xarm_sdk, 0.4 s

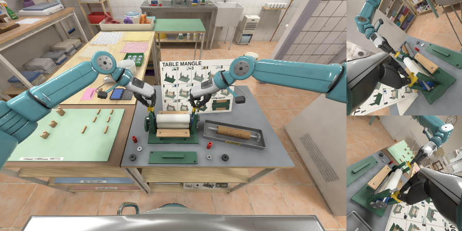R 500 -100 205, 17 4 -98, 8 100 5, 0, tips 15 37 124, 17 55 125, 6 45 63. L 503 100 207, 16 -8 -98, 11 99 -6, 0, tips 16 -38 124, 16 -56 125, 6 -45 63. Base. Head 0 50. Camera 116 0 596, 64 0 -77, 0 -100 0
right.set_servo_cartesian([500.5, -99.9, 205.1, 177.0, 9.7, 174.9])
right.set_gripper_position(0)
right.move_thumb(15.5, 37.1, 124.1)
right.move_index(16.8, 54.6, 125.3)
right.move_middle(6.3, 45.3, 62.7)
left.set_servo_cartesian([502.5, 100.3, 206.7, -176.3, 9.9, 174.4])
left.set_gripper_position(0)
left.move_thumb(15.6, -38.3, 123.9)
left.move_index(16.3, -56.1, 125.4)
left.move_middle(6.5, -45.2, 62.6)
base.move(0.0, 0.0, 0.0)
head.move(-0.1, 50.1)

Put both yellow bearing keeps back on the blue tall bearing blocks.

right.set_servo_cartesian([500.2, -99.9, 194.9, 177.0, 9.7, 174.8])
right.move_thumb(17.1, 47.1, 121.1)
right.move_index(18.2, 45.7, 122.5)
right.move_middle(6.3, 45.3, 62.5)
left.set_servo_cartesian([502.9, 100.9, 195.9, -175.8, 9.9, 173.1])
left.move_thumb(16.6, -47.6, 120.9)
left.move_index(17.2, -45.6, 122.0)
left.move_middle(6.5, -45.2, 62.5)
